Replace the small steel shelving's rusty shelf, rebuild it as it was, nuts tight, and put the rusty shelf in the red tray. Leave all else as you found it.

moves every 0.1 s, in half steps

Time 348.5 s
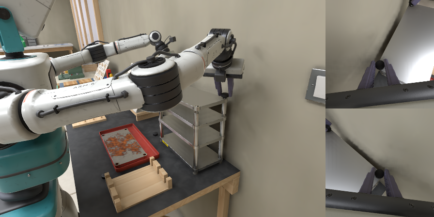C522 R559563435528579555589500455029e496524339 L524567499551582474455500411027e417525499

R498512501
R500518500
R498516501
R497508499
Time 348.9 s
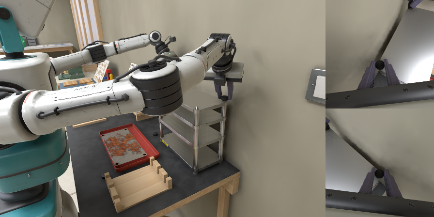C522 R559566435528579555589500454029e496526338 L524567499551582474455500411027e417525499

hold
hold
hold
R501510502
R501516504
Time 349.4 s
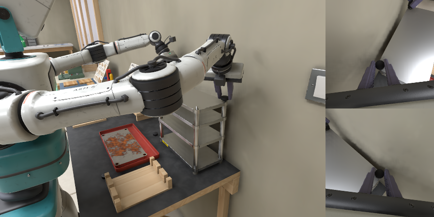C522 R559566435529578555589500454029e496526338 L523567499551582474455500411027e417525499

R501522504
R501526504
R501526504
hold
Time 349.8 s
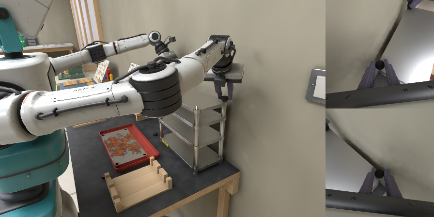C522 R559567436529578556589500454028e496526338 L523567499551582474455500411027e417525499

hold
R498518501
R497510497
R496502495
R496496495
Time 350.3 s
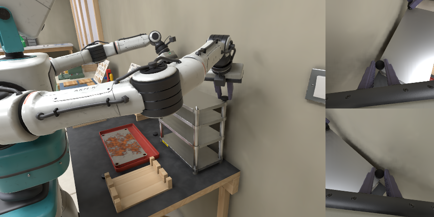C522 R559566435529578555589500455029e496526338 L524567499551582474455500411027e417525499

R497494497
hold
hold
R499498498
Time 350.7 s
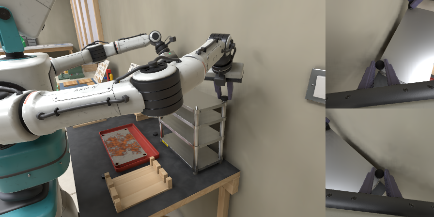C522 R558566435528579555589500455028e496526338 L524567499551582474455500411027e417525499

R499500498500504500500e499490498 L500500500
R501500497500532500500
R501500497500560500500
R501500496498574501500
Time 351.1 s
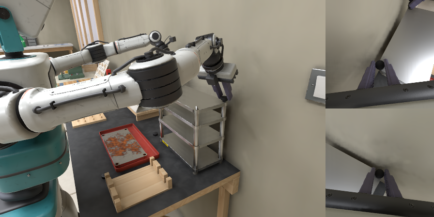C522 R559566435544578544571500430028e495522338 L524567499551582474455500411027e417525499

R501500496499580503500
R503500495501582502500e481468579
R503500495501582502500
R501500496500578500500
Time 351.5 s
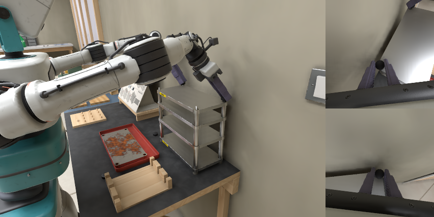C522 R559566434560579510517500401028e491516354 L524567499551582474455500411027e417525499

R501500496500570500500
R499500496500556500511
R497500499502528499500
hold
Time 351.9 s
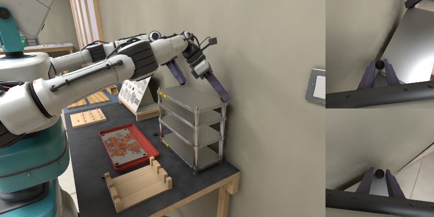C522 R559566433561579490484500401039e484518373 L524567499551582474455500411027e417525499

R501500497500500500500
R499492498
R496472499500498500500
R488462495500492500494
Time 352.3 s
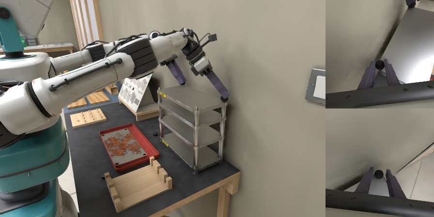C522 R558562433561579491485500401039e483517373 L524567499551582474455500411027e417525499

R474478485500482500500e523466434
R462494478500474500489e532468406
R452500473501468502500e530476403
R446500475501466502495e522482403
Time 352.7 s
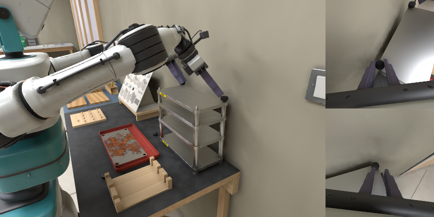C522 R549560428562578504507500400023e489510355 L524567499551582474455500411027e417525499

R441502472501464502500e517488407
R441504472501464502494
R441504472499464503500
R441502472499464503500
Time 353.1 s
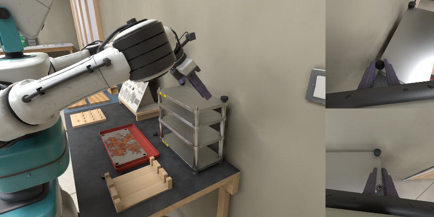C522 R536561422559578521534500406017e492509335 L524567499551582474455500411027e417525499

R451510476499470503500
R463518482499476503500
R478516490501486502500
R491508497500496500497
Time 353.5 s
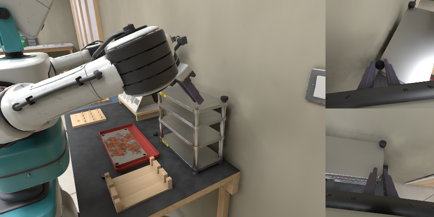C522 R529563418555578529547500412017e492511324 L524567499551582474455500411027e417525499

hold
L500500500
hold
hold
hold
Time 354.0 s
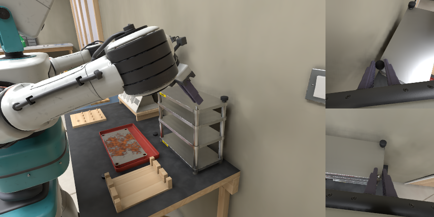C522 R529563419555579529547500412014e492511324 L524567499551582474455500411027e417525499

R502516499e500500500
R502532499
R503532501501498502500
R504528501
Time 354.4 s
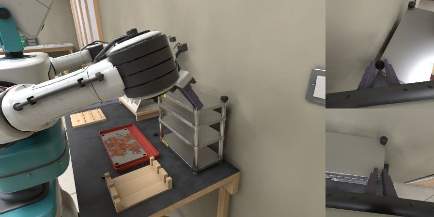C522 R530569419554579529547500412014e493513324 L524567499551582474455500411027e417525499

R505524503500500500500
R505532503
R505532503
hold
hold
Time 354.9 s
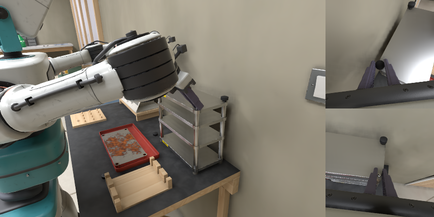C522 R530569419555578530547500412014e493513324 L523567499552582474455500411027e417525499

R504524501
R502514499
R500504500
R500488500499498503503
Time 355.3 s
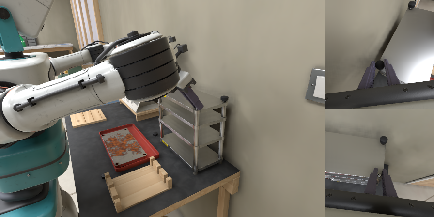C522 R530569419554579529547500412014e493513324 L524567499551582474455500411027e417525499

R508468504500494500500
R518452511500488500508e494482495
R534466521500478500500e497492499
R547484529500468500507
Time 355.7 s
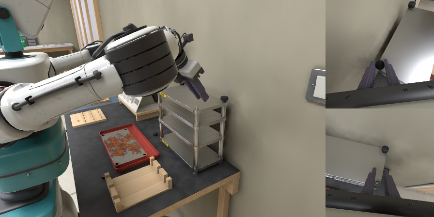C522 R535561422550579536559500419028e492511323 L523567499551582474455500411027e417525499

R553496530500466500500
R551496528500466500505
R549494531502464499500
R551494528502464499505
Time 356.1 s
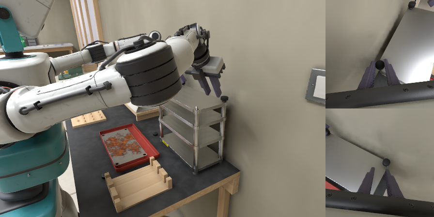C522 R547560429538579548578501438038e494516326 L524567499551582474455500411027e417525499

R551496528499466498500
R549496529499466498503
R541500525501470497500
R535506518501478497500
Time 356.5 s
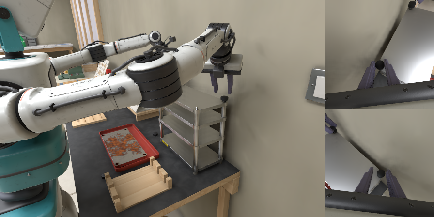C522 R557560434525579556591501458041e495521337 L524567499551582474455500411027e417525499

R519506509501488497500
R505502503
hold
hold
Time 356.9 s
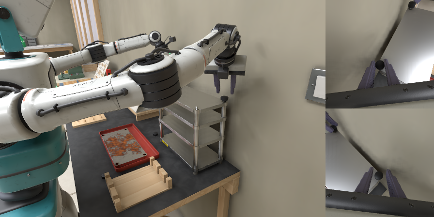C522 R558560435524579557592500461041e495523340 L524567499551582474455500411027e417525499

R502516499
R500532500
R499534498e505508496
R499526498
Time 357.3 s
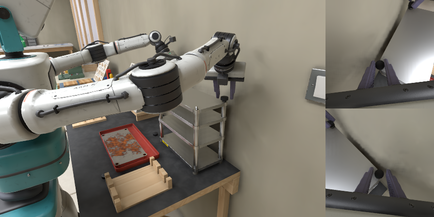C522 R558566435524579557592500461041e496525339 L524567499551582474455500411027e417525499

R500514500500500500500
hold
hold
R500500500500500500460
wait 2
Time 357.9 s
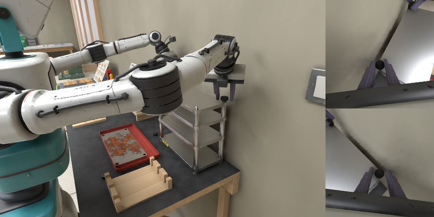C522 R558568435524579557592500461041e496525338 L524567499551582474455500411027e417525499

hold
hold
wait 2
R501508502
R501516504
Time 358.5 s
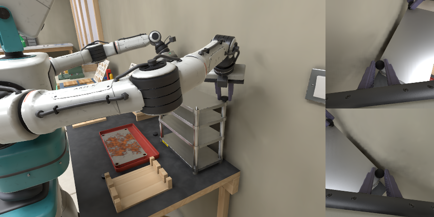C522 R558568435524579557592500461029e496525338 L523567499551582474455500411027e417525499

R502526506
R504532505
R503534503
hold
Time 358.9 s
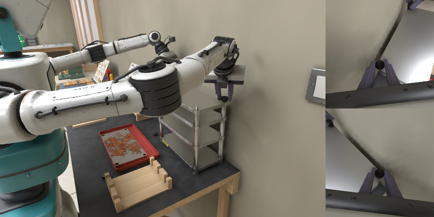C522 R558568435525578558592500461029e496526338 L523567499552582474455501411027e417525499

hold
R501524502
R500514500
R499506498
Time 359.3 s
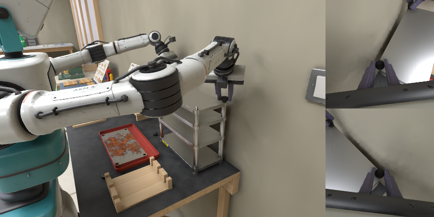C522 R558568435525578557592500461029e496526338 L523567499551582474455500411027e417525499

R499498498
R499496498
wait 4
R499492498
hold
hold
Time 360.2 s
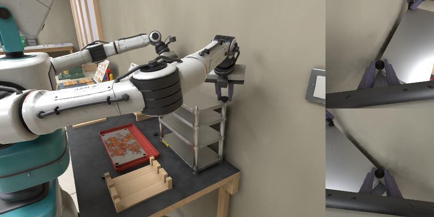C522 R558568435524579556592500461029e496526338 L524567499551582474455500411027e417525499

R499494498 L501508497
R499496498500506500500 L503516497
R502496499500530500500 L505524496
R504496499500556500500e494464495 L505530496
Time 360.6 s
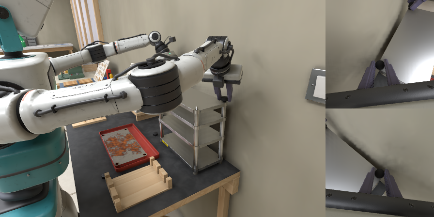C522 R558568435533579552585499447029e496525338 L524567499552581474455500411027e417525499

R503496497500566500500 L505532496
R503496497501568502500
R505496496501568502500
R503496497500568500500e483472566
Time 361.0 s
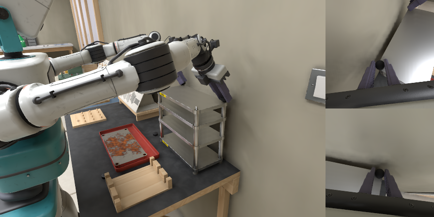C522 R559568434554579529547500412029e494517344 L524567499552581474455501411027e417526499

R503496497500570500500
R503496495500570500500
R503496495500570500500
R503496495500564500500 L505532496
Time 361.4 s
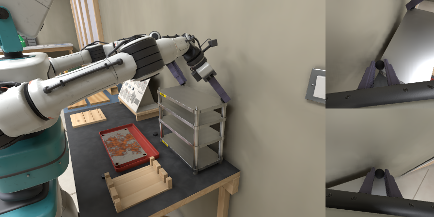C522 R559568433561579497496500400029e488516364 L524567499552581474455501411027e417526499

R501496497499540498500
hold
R502496499500502500500
hold
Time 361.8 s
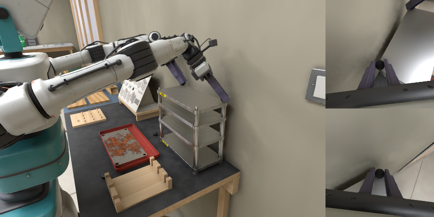C522 R559568433560579490484500401029e484518373 L524567499552581474455501411027e417526499

hold
L503522497
L502514499
L498506501
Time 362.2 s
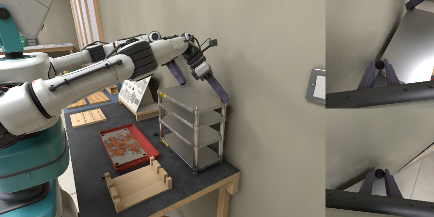C522 R559568433560579490484500401029e483518373 L524567499552581474455500411027e417526499

L497498499
L497496499
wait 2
R499496498499500498510 L498496501500500500512
hold
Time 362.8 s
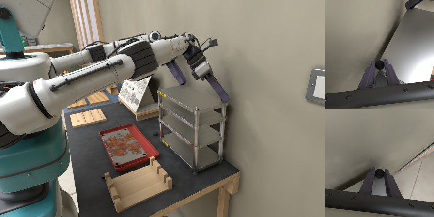C522 R559568433560579490484499401029e483518373 L524567499551582474455500411027e417525499

hold
hold
hold
hold
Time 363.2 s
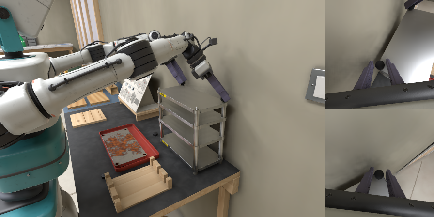C522 R559567433561579490484500401039e483517373 L523566499552582474455500411039e417525499

R501506502500486500500e513488475 L503504501501484502500
R499504504500462500500 L503502501501454502500
R498500501501446502500 L501500502500434500500
R499500503501440502500 L501502502500426500500
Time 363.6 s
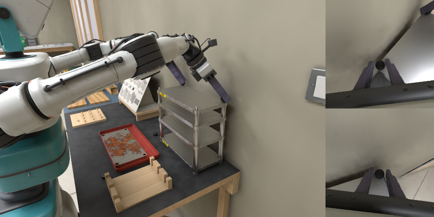C522 R559567433561579505509499400039e489515361 L524567499556582491483500401039e411522503

R499500504501438502500e527498412 L501504504500422500500e498458488
R497502505501436502500 L501504504500420500500
R497500503501430502500 L497502505498412501500
R497502503501424502500 L497504503497406499500
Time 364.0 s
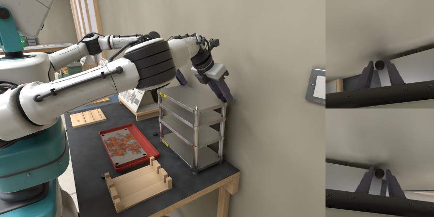C522 R559567434551579534556500417039e494517343 L524568500551582525544500410039e416514497

R499502503500426500500 L497504505499406498500e574484414
R499500503502428499461 L497504505500410500461
R497500503502450499500 L496500501500438500500
R499502503500478500500 L497502497500474500500
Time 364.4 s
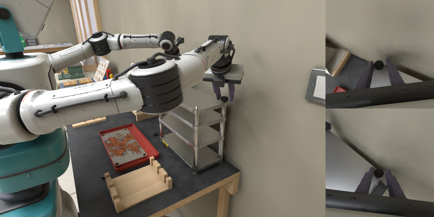C522 R559568434528579555588501453039e496525337 L523568501527582550588500452033e430514478

hold
L500500500
hold
R500500500500502500500
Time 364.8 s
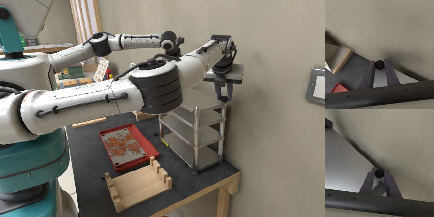C522 R558567435527579555590500456027e496525338 L523568501526582551589500455027e431514477

R502500499500524500500e499482496 L502500499500524500500
R503500497500554500500 L504500499500554500500
R503502497497572499500 L504500499500572500500
R505502496498580501500e484456551 L503502497500580500500e434504577
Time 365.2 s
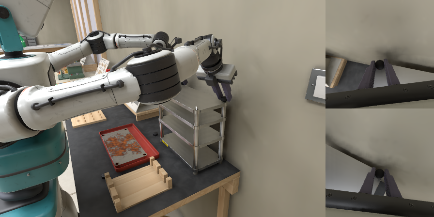C522 R559567435545579542569500428027e495519339 L523568500542582540569500427027e422513490

R505502494500582500500 L503502497500582500500
R502502493500582500500 L503502495500582500500
R502500493500580500500 L503500495501578502500
R503500495498574501500 L503500495500572500500
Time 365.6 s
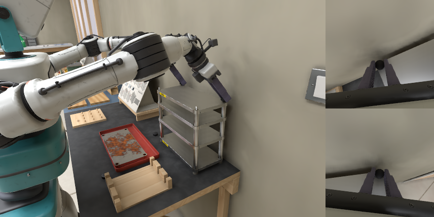C522 R559567434561579509514500401027e490514358 L524568500557582508514500401027e411518502

R501500496500562500500 L501500496500570500500
R499500496499536498500 L501500496502572499500
L501500496502570499500
L499500496502546499500
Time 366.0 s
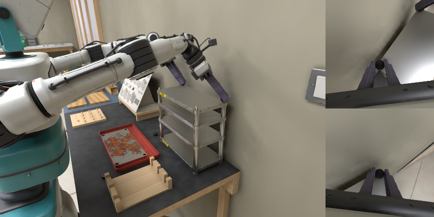C522 R559567433561579490484500401027e483517373 L524568499553582477461499408027e415526500

hold
L500500500502502499500
hold
hold
hold
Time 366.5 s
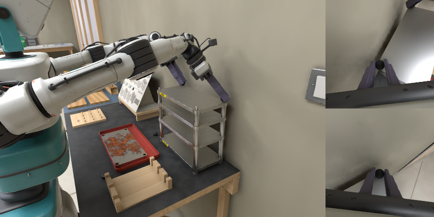C522 R559567433561579490484500401027e484517373 L524568498551582474455500411027e417526499

R500502500
R502504499
hold
hold
R500504500500500500512 L502500499500500500512
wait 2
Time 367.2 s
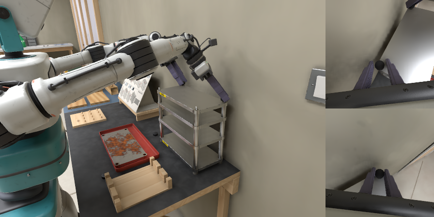C522 R559567433561579491484500401027e484517373 L524568498551582474455500411039e417526499

R500504500498500501500
hold
L499500503
R501500502500488500500e509486481 L499500503500490500500e488490508
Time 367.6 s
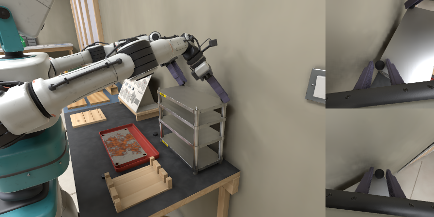C522 R559568433561579491486500401039e483518373 L524568499551582475456500410039e417526499

R503500503500462500500 L501500502500462500500
R502498499500442500500 L501500502502440499500
R496500501503432501500 L501498502500432500500
R497500505503426501500 L501498504498426501500
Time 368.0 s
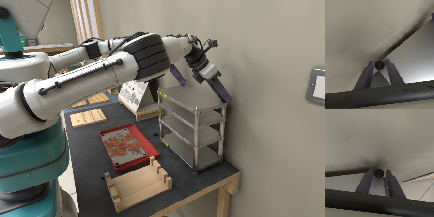C522 R559568434559579518530500405039e491514355 L524568499557582500499500400039e411521503

R500500506501422502500e523514411 L499502504500422500500e512456477
R497500505501422502500 L499502504500422500500
R497498503500424500500 L499498504498424501500
R497502503500424500500 L497500505498424501500
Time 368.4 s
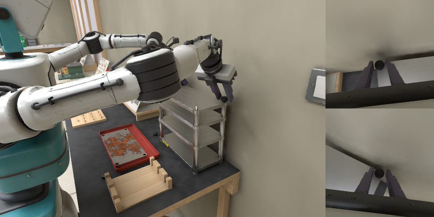C522 R559568435538579548578500437039e495520338 L524568500548582531555500416039e416513496

R497502505500428500500 L497500505500428500500e556486432
R499502503500432500500 L497500503502432499500
R496500501500436500461 L496500501500436500461
R496500501499458498500 L498502501500460500500
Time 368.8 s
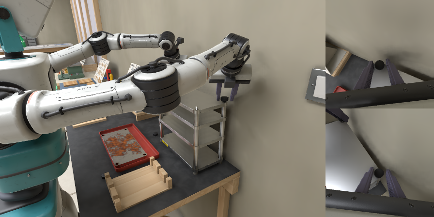C522 R558568435510579560598501482039e496527344 L523568501527582550588500452039e429513479

hold
L498500501502498499500
hold
hold
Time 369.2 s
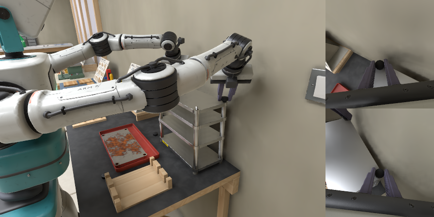C522 R558568435510579560599500484027e495527346 L523568501526582552589500455027e431514477

R502498499500504500500 L500500500500504500500
R504498499500526500500 L502500499500526500500
R504498499500550500500e502478445 L503500497500552500500
R503500497500564500500 L503500497498566501500
